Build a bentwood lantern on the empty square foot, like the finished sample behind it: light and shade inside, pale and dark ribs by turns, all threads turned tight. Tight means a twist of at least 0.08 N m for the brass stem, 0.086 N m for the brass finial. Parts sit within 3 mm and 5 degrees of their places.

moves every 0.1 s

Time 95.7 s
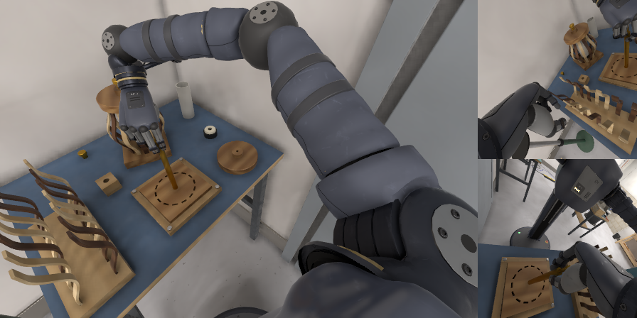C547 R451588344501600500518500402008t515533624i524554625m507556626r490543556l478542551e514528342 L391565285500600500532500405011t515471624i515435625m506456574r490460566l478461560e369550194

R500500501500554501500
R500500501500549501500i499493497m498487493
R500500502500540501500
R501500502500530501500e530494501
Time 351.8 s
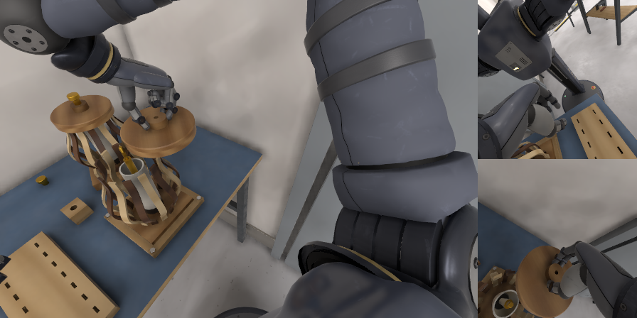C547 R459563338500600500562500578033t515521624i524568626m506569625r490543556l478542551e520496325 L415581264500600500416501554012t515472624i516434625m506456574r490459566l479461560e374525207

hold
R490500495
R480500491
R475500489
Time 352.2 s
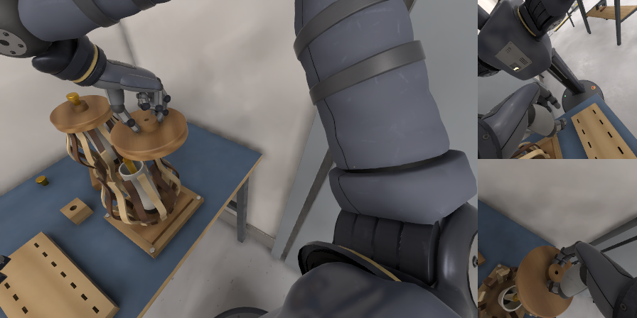C547 R453563335500600500563500578033t515521624i524568626m506569625r490543556l478542551e516497323 L415581264500600500416500554012t515472624i516434625m506456574r490459566l479461560e374525207

R474500488
R475500489
R476501490
R479503491t501518496m500491497
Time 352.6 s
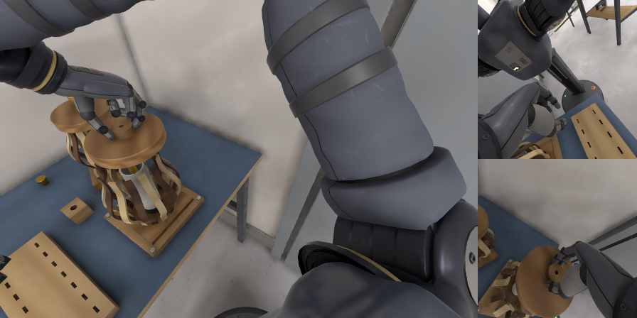C547 R442564331500600500562500578033t515521624i524568626m506569625r490543556l478542551e505499320 L415581264500600500416500554012t515472624i516434625m506456574r490459566l479461560e374525207

R482506492501500500500e482504490
R489510495e488503494
R497513498
R501512500500500501500
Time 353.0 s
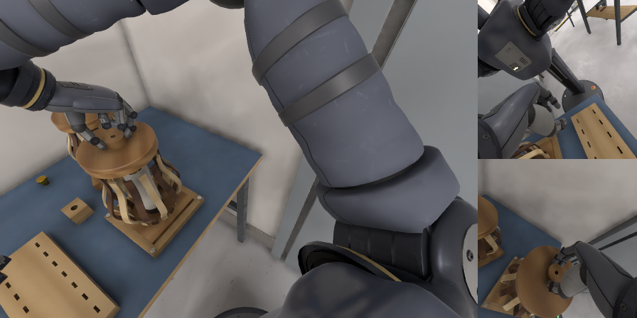C547 R438569329501600501562499578033t515521624i524568626m506569625r490543556l478542551e499501318 L415582264500600500416500554012t515472624i516434625m506456574r490459566l479461560e374525207

R501509501
R501505500
hold
hold
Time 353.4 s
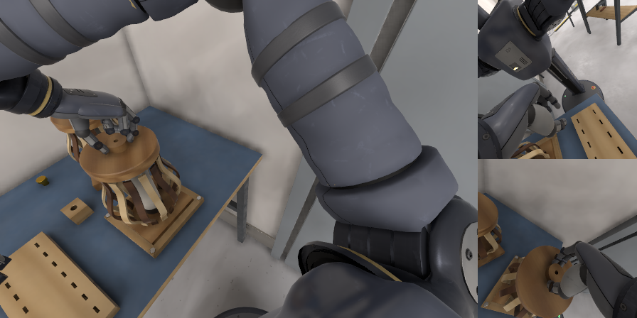C547 R438571329500600501563499578033t515521624i524568626m506569625r490543556l478542551e499502318 L415582264500600500416501554012t515472624i516434625m506456574r490459566l479461560e374525207

hold
hold
R500506500
R500513500
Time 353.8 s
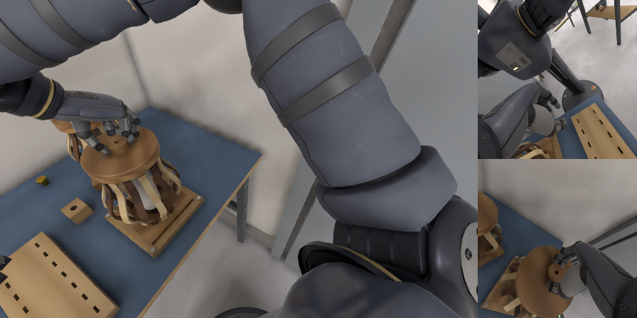C547 R438573329500600501563500578033t515521624i524568626m506569625r490543556l478542551e499503319 L415581264500600500416500554012t515472624i516434625m506456574r490459566l479461560e374525207

R500514500
R500511500
R500509499
R500508499
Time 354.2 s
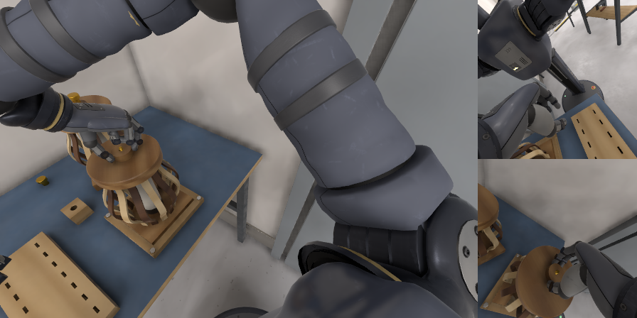C547 R438578329500600501563499578033t515521624i524568626m506569625r490543556l478542551e497505320 L415581264500600500416500554012t515472624i516434625m506456574r490459566l479461560e374525207

hold
R500501500
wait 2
Lt500501501i499498501m500500501
Lt500509502i500488502m499499510
Lt499523502i503475502m498487533
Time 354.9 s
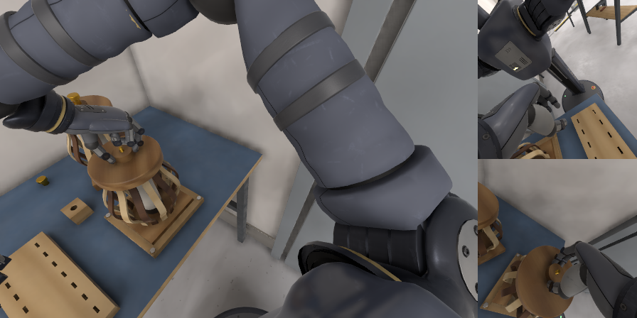C547 R438579329500600501563500578033t515521624i524568626m506569625r490543556l478542551e497506320 L415582264500600500416500554016t515475625i515430626m506457577r490459566l479461560e374525207

Lt500533499i507468499m498459547
Lt500530497i504476498m499446538
Li505485497m502452516
Lt500508498m502473502
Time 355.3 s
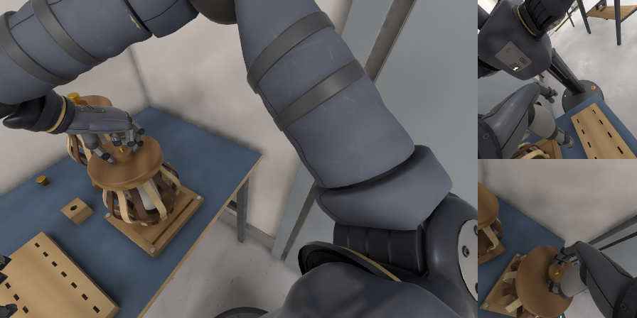C547 R438579329500600501563500578033t515521624i524568626m506569625r490543556l478542551e497506320 L415582264500600500416500554094t515510624i521397625m505405626r490459566l479461560e374525207

Lm502489499
hold
R500501500t501509499i499495499m500496499
Rt500499500i500499500m500499500
Rt500499500i500502500m500501500
Rt500498500i500503500m500503500
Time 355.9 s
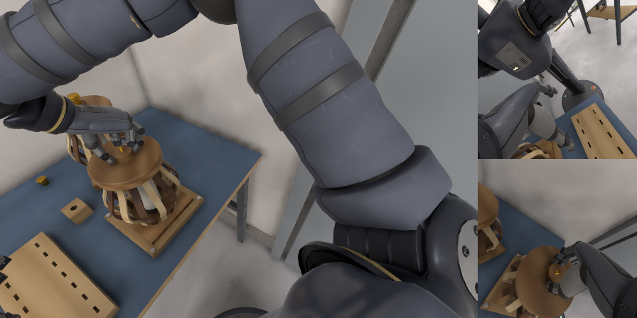C547 R438579329500600501563500578036t515519625i524570626m506570626r490543556l478542551e497506320 L415581264500600500416500554096t515512623i523394624m507394625r490459566l479461560e374525207

R500495499t500497500i500504500m500504500
R500485499t500492500i500509500m500509500r500499502l500499501
R501474501t500491500i500512500m500512500r500498506l501497503
R502466503t500494500m500509500r500498506l501498505
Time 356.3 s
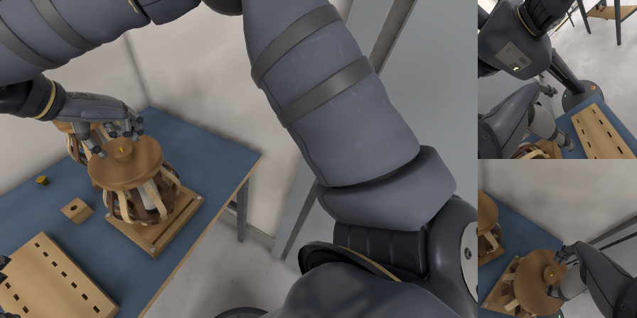C547 R438571329500600501563500578055t515511625i524581626m506581626r490541560l479540553e499503319 L415582264500600500416501554096t515512623i523394624m507394625r490459566l479461560e374525207

R506464510r500499503e513485495
R512464521500498500500r500500504l500500502
R517466530r500500504l500500503
R520468535500497500500
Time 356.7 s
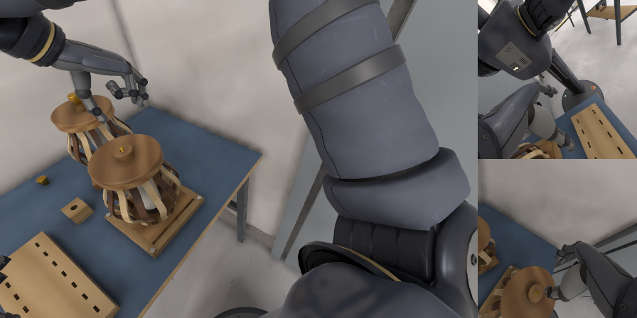C547 R444555339500600500561500579059t515510625i524583626m506584626r490540565l479539557e507498320 L415581264500600500416501554096t515512623i523394624m507394625r490459566l479461560e374525207

R521469537500497500500r500500502l500500503
R521470537500497500500
R521471537500497500500
R521472538500497500500
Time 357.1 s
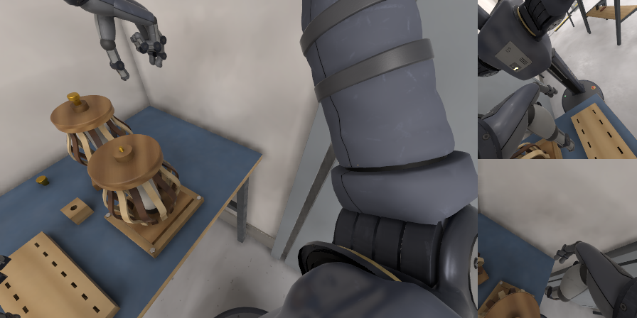C547 R453542356500600500557501582059t515510625i524583626m506584626r490540566l478539559e518496323 L415581264500600500416500554096t515512623i523394624m507394625r490459566l479461560e374525207

R521472539500497500500
R520473539e513497502
R518476534501499499500
R514480526
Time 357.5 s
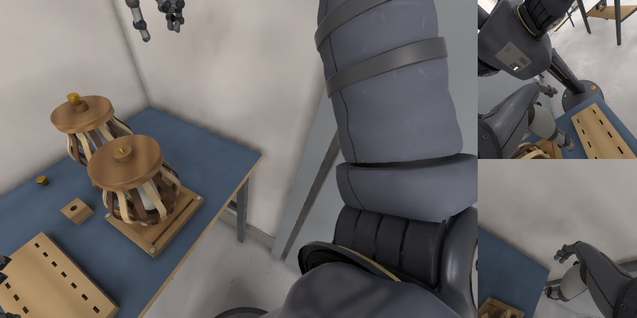C547 R461532370500600499555500584059t515510625i524583626m506584626r490540566l478539559e523495325 L415582264500600500416500554096t515512623i523394624m507394625r490459566l479461560e374525207

R509487516
R504494507
hold
hold
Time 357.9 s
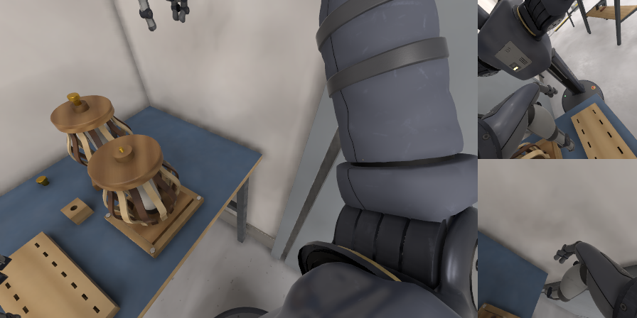C547 R464529374500600500555500584059t515510625i524583626m506584626r490540566l478539559e524495325 L415582264500600500416501554096t515512623i523394624m507394625r490459566l479461560e374525207

hold
hold
B501500500
B510500500
B525500500
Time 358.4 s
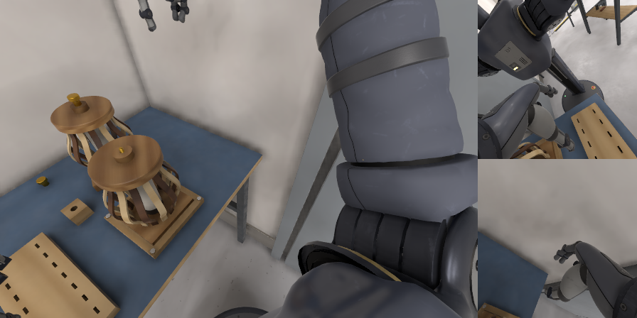C547 R463528374500600501555499584059t515510625i524583626m506584626r490540566l478539559e524495326 L414581264500600500416500554096t515512623i523394624m507394625r490459566l479461560e373526208

L498501503500499500500 B537500502
B539500503
B531500503
B515500503
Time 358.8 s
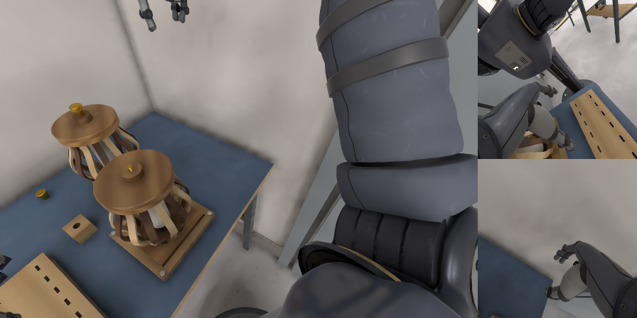C548 R464530374501600499555500584059t515510625i524583626m506584626r490540566l478539559e526495323 L415582263501600499416501554096t515512623i523394624m507394625r490459566l479461560e376525204

hold
hold
hold
hold
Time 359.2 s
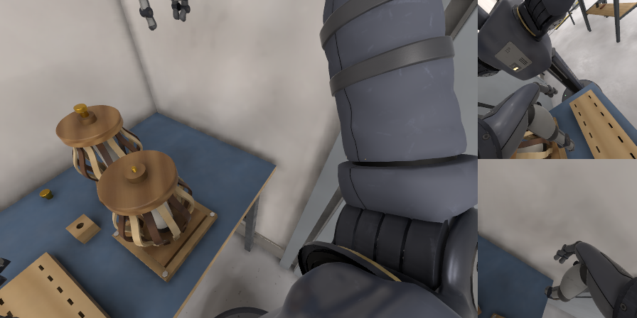C547 R464528373500600500555499584059t515510625i524583626m506584626r490540566l478539559e526494325 L415581263500600500416500554096t515512623i523394624m507394625r490459566l479461560e374525206

hold
hold
hold
hold
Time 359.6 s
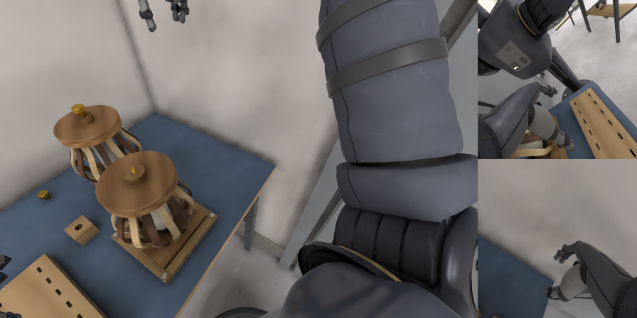C548 R464530374501600500555500584059t515510625i524583626m506584626r490540566l478539559e525495324 L415582264501600499416501554096t515512623i523394624m507394625r490459566l479461560e375525205

hold
R500500500 L491504510500491500500t500497501i500506501m500503500
L479510524500482500500t500489501i500515501m500512500
L474513530500476500500t500489501i500515501e498507503
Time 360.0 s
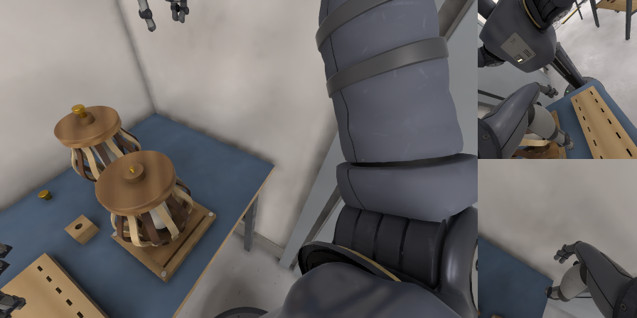C547 R463529374500600500555500584059t515510625i524583626m506584626r490540566l478539559e524495325 L411583268500600500409500542093t515508624i523402625m506398625r490459566l479461560e373527207

L474512530500474500500t500488500i500512500m500512500e499504505
L474510530501473500500t500489500i500512500m500512500e499504505
L474510531501473501500t500488500i500511500m500512500e498510505
L473511531500473501500t500489500i500505500m500511500e497515505
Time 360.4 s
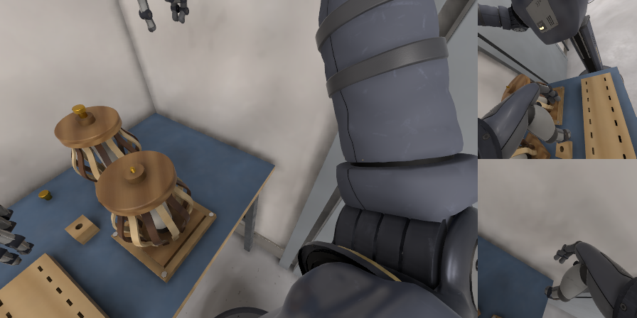C547 R463529374500600500555500584059t515510625i524583626m506584626r490540566l478539559e524495325 L400588280500600500400500508064t515494624i523417625m506413625r490459566l479461560e373530210

L472511532500472500500t500496500i500503500m500505500e498511506
L472510532501472500500t500497500m500504500
L474510531501473501500t501500500m500501500
L474510531501473501500t500494499i500503499m500504499r500500499l500500498e499511508
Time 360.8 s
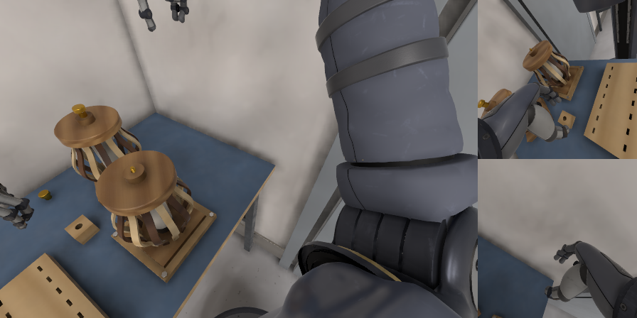C547 R463529374500600500555500584059t515510625i524583626m506584626r490540566l478539559e524495325 L389593294501600499406500467051t515487625i523421625m506421626r490459566l479461560e373534213

R501500500 L473510532501473501500t500499500i500501500m500501500r500500501l501500500
L473512531501473501500t500495500i500503500m500503500r500500499l500500499
L473512532501472501500t500501500i501499500m500499500r500500501l500500501
L473512532501472500500
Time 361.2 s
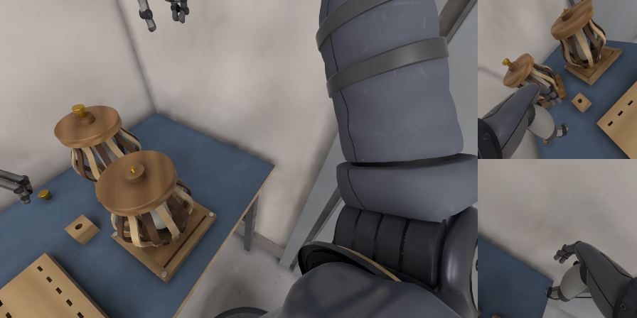C547 R463529374500600500555500584059t515510625i524583626m506584626r490540566l478539559e524495325 L375598309500600500430500428044t515483624i523424625m506423625r490460565l478461559e373538219

L474512532501473500500i500498500e505501519
L473512532501473501500
L473512532501473501500
L473512531500472501500
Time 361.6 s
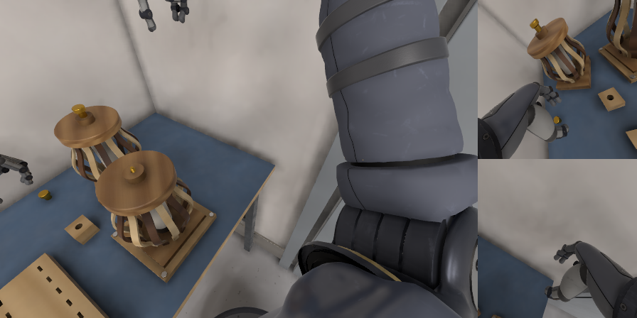C547 R463529374500600500555500584059t515510625i524583626m506584626r490540566l478539559e524495325 L364604323501600500465500406048t515485624i523422625m506422625r490460566l478461560e375540228

L474512531500472501500
L475513531501473501500
L476515529501475501500
L482519522501480501500e511519524
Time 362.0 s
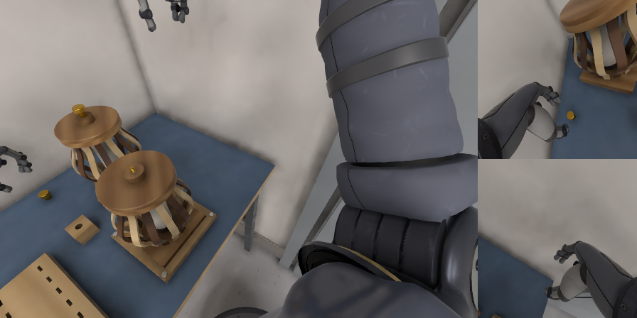C547 R463529374500600500555500584059t515510625i524583626m506584626r490540566l478539559e524495325 L352610336501600500504500400048t515485624i523422625m506422625r490460566l478461560e381544241

L489525514500487501500
L495526506500494501500
L499522502
L500517500
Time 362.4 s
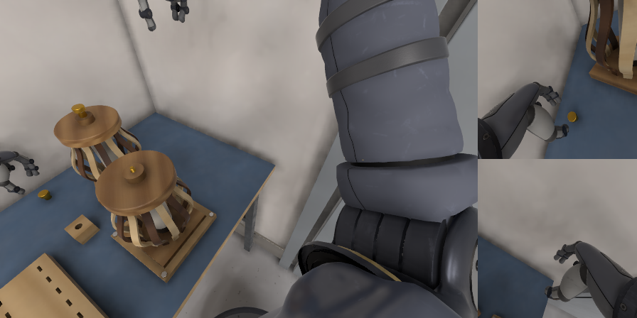C547 R463529374500600500555500584059t515510625i524583626m506584626r490540566l478539559e524495325 L350620340500600500516500401048t515485624i523422625m506422625r490460566l478461560e384552246

L500512500
L500506500
hold
hold
hold
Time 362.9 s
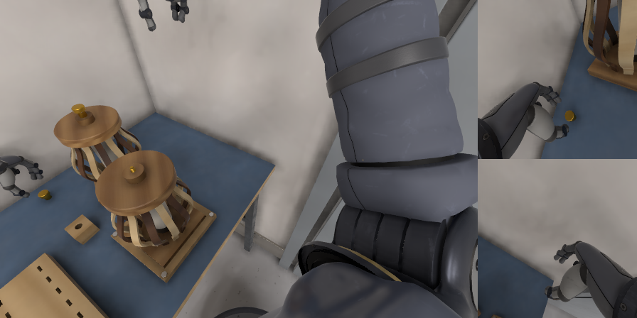C547 R463529374500600500555500584059t515510625i524583626m506584626r490540566l478539559e524495325 L350623340500600500516500401048t515485624i523422625m506422625r490460566l478461560e384554247

hold
L501510500
L502520501
L503523501
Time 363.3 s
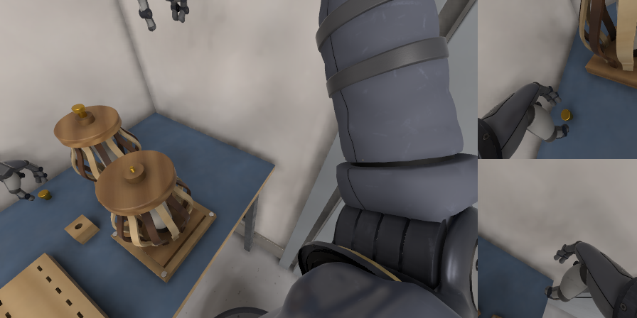C547 R463529374500600500555500584059t515510625i524583626m506584626r490540566l478539559e524495325 L350629340500600500516500401048t515485624i523422625m506422625r490460566l478461560e385557248

L501519500
L500514500
L500510500
hold
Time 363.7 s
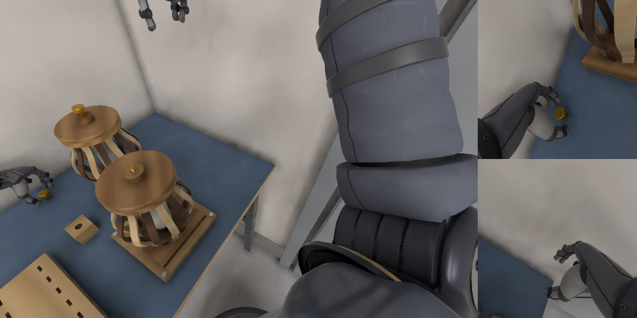C547 R463529374500600500555500584059t515510625i524583626m506584626r490540566l478539559e524495325 L350635340500600500516500401048t515485624i523422625m506422625r490460566l478461560e386562249

L500502500
L500500500
hold
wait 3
Lt500495500i500505500m500505500
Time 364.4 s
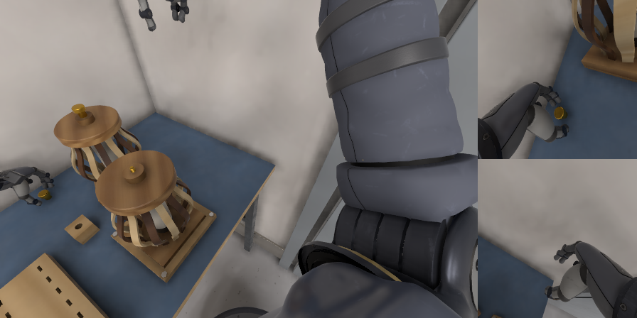C547 R463529374500600500555500584059t515510625i524583626m506584626r490540566l478539559e524495325 L350635340500600500516500401048t515485624i523422625m506422625r490460566l478461560e386563249

hold
Lt500495500i500505500m500505500
Lt500496500i500504500m500505500
Lt500497500i500504500m500504500
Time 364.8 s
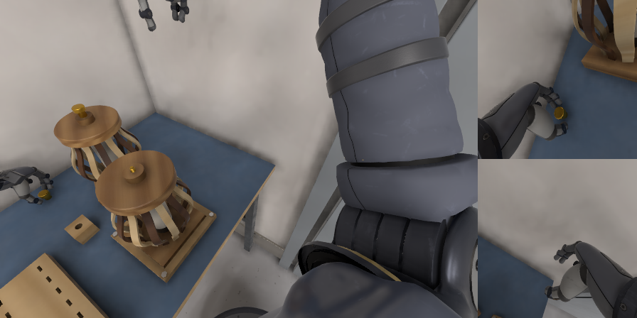C547 R463529374500600500555500584059t515510625i524583626m506584626r490540566l478539559e524495325 L350635340500600500516500401036t515479624i523428625m506428625r490460566l478461560e386563249

Lt500497500i500504500m500505500
Lt500497500i500504500m500505500
Lt500496500i500504500m500504500
Lt500496500i500504500m500505500
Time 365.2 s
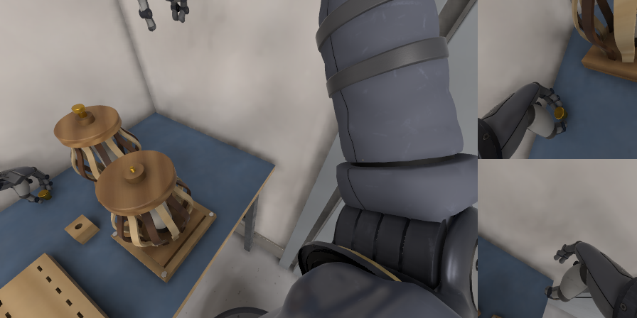C547 R463529374500600500555500584059t515510625i524583626m506584626r490540566l478539559e524495325 L350635340500600500516500401027t515476624i523433625m506434625r490460566l478461560e386563249

Lt500496500i500504500m500505500
Lt500496500i500504500m500505500
Lt500501500i500505500m500499500
Lt500498499i500501499m500502499
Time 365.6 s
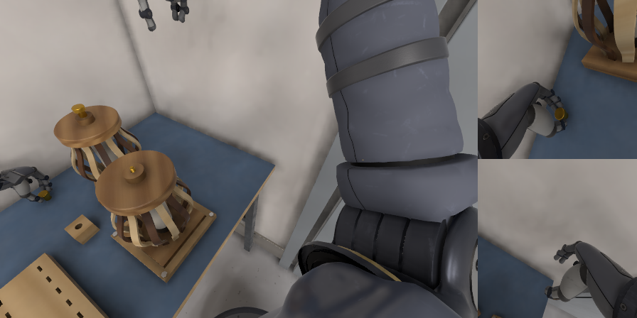C547 R463529374500600500555500584059t515510625i524583626m506584626r490540566l478539559e524495325 L350635340500600500516500401022t515474625i524437626m506437626r490460566l478461560e386562249

Lt500493498i500501499m500504498r500500498l501500499
Lr500500497l501500497
Lm500503499
Li499502500r500500497l501500497
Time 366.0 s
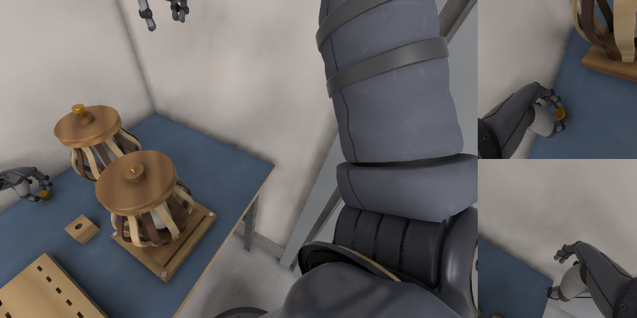C547 R463529374500600500555500584059t515510625i524583626m506584626r490540566l478539559e524495325 L350635340500600500516500401021t515473624i524437625m507437625r490460564l479461558e386563249

Lr500500497
Ll500500498
Lr500499497l500499498
hold
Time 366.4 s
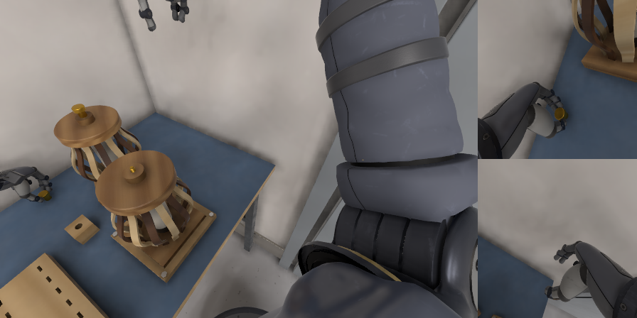C547 R463529374500600500555500584059t515510625i524583626m506584626r490540566l478539559e524495325 L350635340500600500516500401021t515473624i523437625m507437625r490459560l479460554e386563249

L500493500l500499499
L500482500r499499498l500499499
L504471499500498500500e492472492
Re499499500 L512464497500495500500e490458488
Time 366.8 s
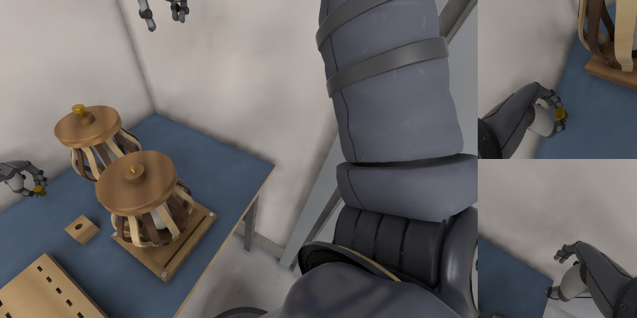C547 R463529374500600500555500584059t515510625i524583626m506584626r490540566l478539559e524495325 L352626340500600500518500402021t515473624i523437625m507437625r490458558l478459553e385557247

L521463496500491500500t501493499i500503499m499504499l500500499e493451486
L531467493500487500500t501492499r500499499e498447487
L537470492500484500500i500504499l500499499e505447492
L539471491500483499500t500491498m500505498r500499499l500499499e509453494
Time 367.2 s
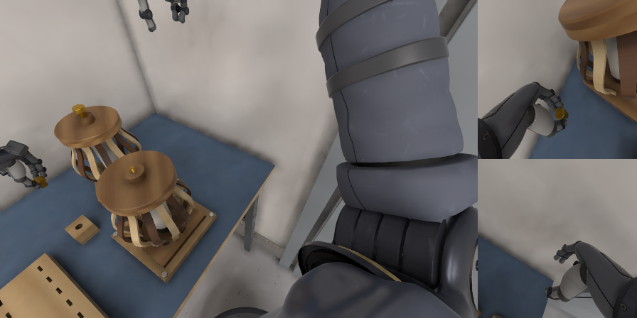C547 R463529374500600500555500584059t515510625i524583626m506584626r490540566l478539559e524495325 L365612337499600500537501407020t516472624i524437625m506437626r490457557l478459552e383534242

L540471491499483499500r500499499e509463494
L540471490499483499500e506474492
L540471490500483499500e502484492
L540471491500483500500e501491495
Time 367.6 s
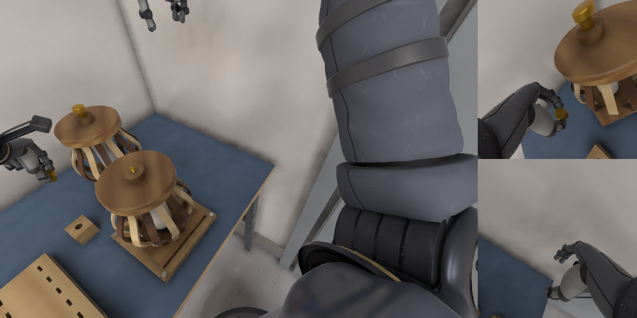C547 R463529374500600500555500584059t515510625i524583626m506584626r490540566l478539559e524495325 L382600332499600501559501420020t516472624i524437625m506437625r490457556l478458551e386521238

L541471491500482500500e507487501
L542472491499482499500e515480506
L542473491499482499500e520477510
L543474490499482499500e523476511
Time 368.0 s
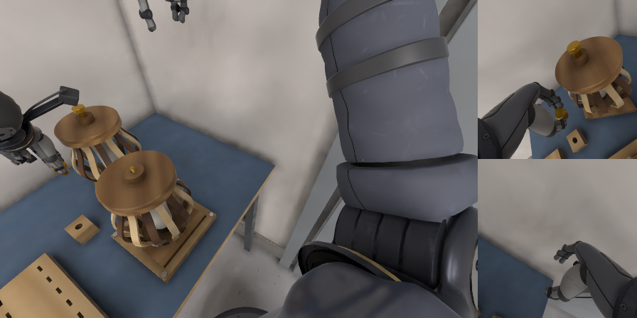C547 R463529374500600500555500584059t515510625i524583626m506584626r490540566l478539559e524495325 L397589329499600501576501436020t516472624i524437625m506437625r490457556l478458551e391513240

L543474489499482499500e526477512
L543475489499482499500e523484513
L544475489499482499500e520491515
L544475489499482499500
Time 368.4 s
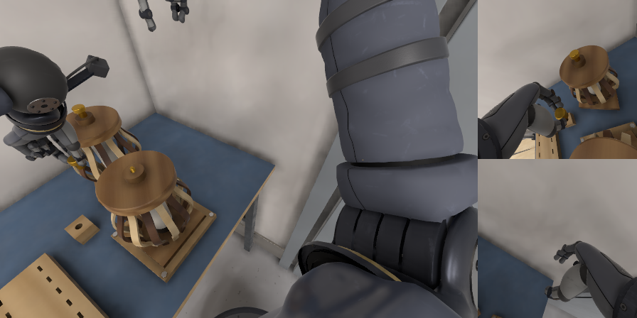C547 R463529374500600500555500584059t515510625i524583626m506584626r490540566l478539559e524495325 L418577323499600501592501461020t516472624i524437625m506437625r490457556l478458551e401505245

L544475489499482499500
L544475490499482499500
L543475490499482499500
L540475490499484499500
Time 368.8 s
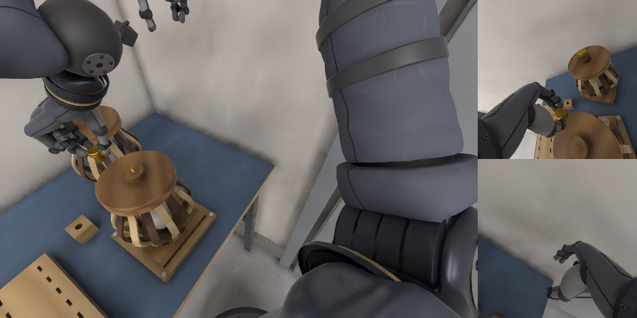C547 R463529374500600500555500584059t515510625i524583626m506584626r490540566l478539559e524495325 L436566318499600501599501487020t516472624i524437625m506437625r490457556l478458551e414499250

L536478491499486499500
L532483492499487499500e517502513
L525491493499490499500e506512516
L515505496499494499500e499517515
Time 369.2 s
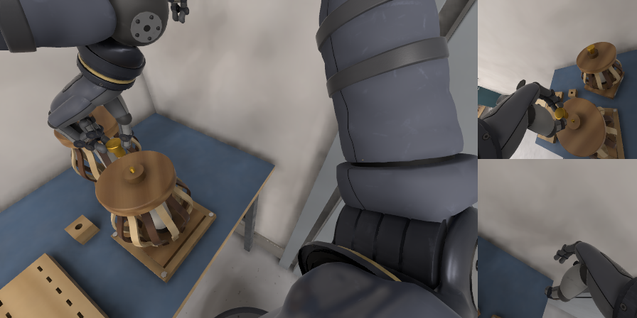C547 R463529374500600500555500584059t515510625i524583626m506584626r490540566l478539559e524495325 L448560315499600501600501504020t516472624i524437625m506437625r490457556l478458551e421500255

L508513498499497499500e496518513
L503513499e494515510
L501509499e495510506
L500504499
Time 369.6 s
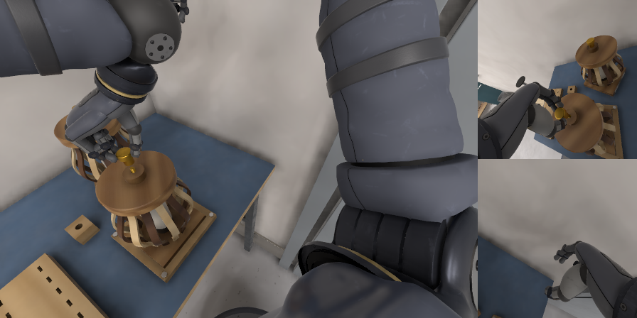C547 R463529374500600500555500584059t515510625i524583626m506584626r490540566l478539559e524495325 L449565315500600500600500506020t516472624i524437625m506437625r490457556l478458551e420506260

hold
L500500500
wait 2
Li499505499r500500499
hold
